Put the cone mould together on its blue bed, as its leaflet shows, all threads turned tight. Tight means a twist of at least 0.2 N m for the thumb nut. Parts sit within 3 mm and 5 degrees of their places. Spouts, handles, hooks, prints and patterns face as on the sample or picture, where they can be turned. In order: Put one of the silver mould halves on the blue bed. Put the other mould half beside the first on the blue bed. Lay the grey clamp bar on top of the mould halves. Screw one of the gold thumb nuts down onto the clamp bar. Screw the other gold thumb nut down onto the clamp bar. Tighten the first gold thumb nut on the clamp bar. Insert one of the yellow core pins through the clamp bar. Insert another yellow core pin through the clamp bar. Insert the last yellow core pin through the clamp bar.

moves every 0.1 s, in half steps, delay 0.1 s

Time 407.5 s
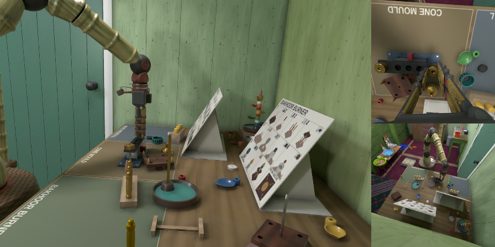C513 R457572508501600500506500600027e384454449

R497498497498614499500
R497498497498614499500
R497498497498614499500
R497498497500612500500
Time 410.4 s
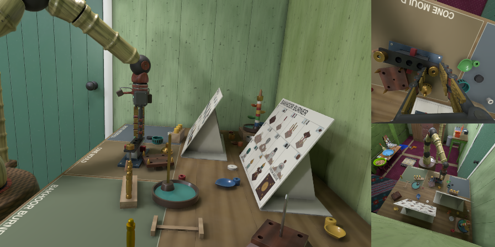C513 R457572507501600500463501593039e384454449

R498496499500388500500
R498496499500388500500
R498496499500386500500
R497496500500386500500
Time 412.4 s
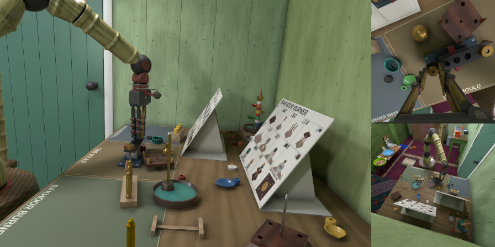C513 R457572508500600500452500412029e384454449

R498498496500614500500
R498498496500612500500
R498498496500612500500
R498498496500614500500
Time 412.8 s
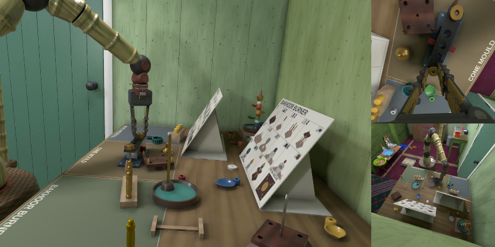C513 R457572508501600500403501476028e384454449

R498498496500614500500
R498498496501614498500
R498498496501614498500
R497498495501614498500
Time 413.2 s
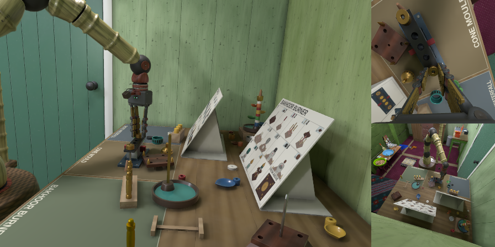C513 R457572508501600500417501555027e384454449

R495498496500614500500
R495498496500614500500
R495498496500614500500
R495498496500614500500
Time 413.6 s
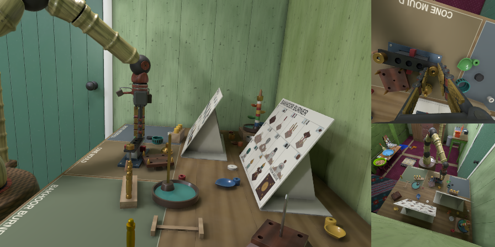C513 R457572508501600500496500600027e384454449

R495498496500614500500
R497498497500614500500
R497498497498612499500
R497498497498612499500
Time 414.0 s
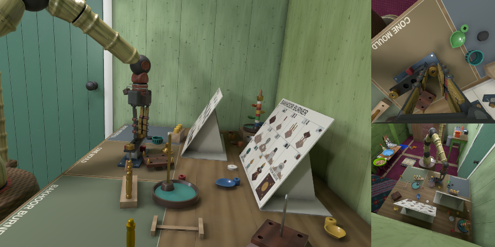C513 R457572508501600499564500577027e384454449

R497498497500614500500
R497498497500614500500
R497498497500614500511
R497498497498614499500
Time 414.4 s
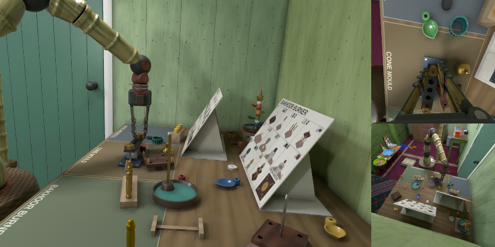C513 R457572508500600499600500506027e384454450

R497498497498606499500
R497498497500568500500
R498496499501526498500
hold
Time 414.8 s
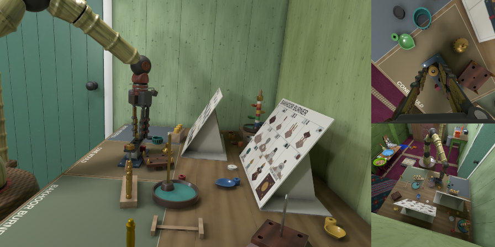C513 R456572508500600499580500440038e384454450

hold
hold
hold
R497496497500454500500
R497496497500408500500
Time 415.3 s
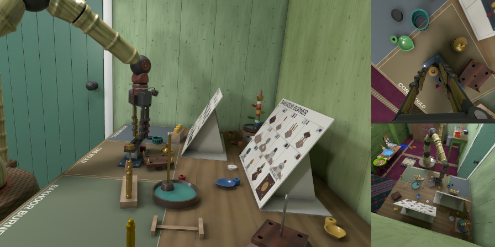C513 R457572508500600499579499438039e384454450

R497496497500388500500
R498496499500386500500
R498496499500386500500
R500496497500386500500
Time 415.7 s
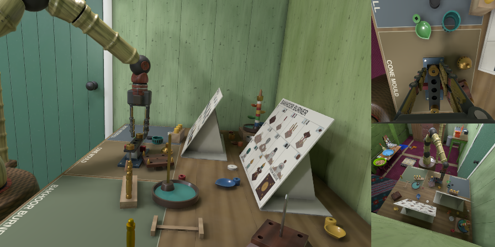C513 R456572508501600499598499518039e384454450

R498496496499386502500
R498496496499386502500
R498498499500386500500
R500498497500386500500
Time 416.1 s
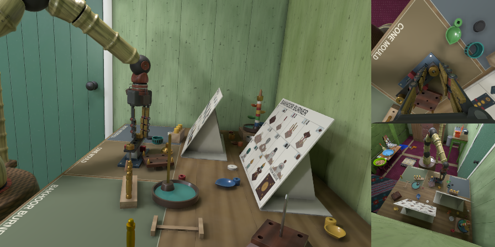C513 R457572507501600499553501585039e384454449

R500496497500386500500
R500496497500386500500
R498496499500386500500
R498496499500388500500
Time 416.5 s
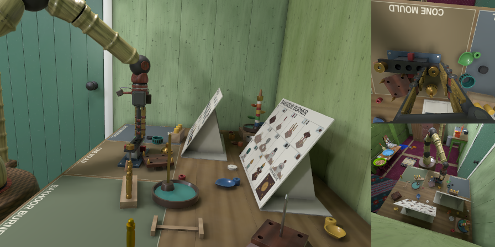C513 R457572507501600500472501596039e384454449

R498496499500388500500
R498496499500386500500
R498496499500386500500
R498496499500386500500
